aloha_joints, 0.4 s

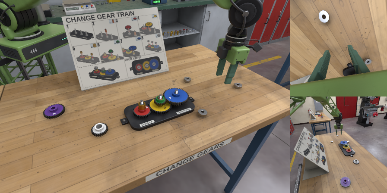R joints -6 58 70 0 52 -30, 1052 105 920, 0 0 -100, 60 -80 0, 53. Torso joints 707. Base. Camera 1047 -540 1279, -37 70 -61, 89 45 -2
[-0.107, 1.015, 1.229, -0.005, 0.900, -0.528, 0.51, 0.707, 0.000, 0.000, 0.000]

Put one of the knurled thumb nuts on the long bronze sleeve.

[-0.160, 1.133, 0.982, -0.004, 1.026, -1.035, 0.51, 0.707, 0.000, 0.000, 0.000]
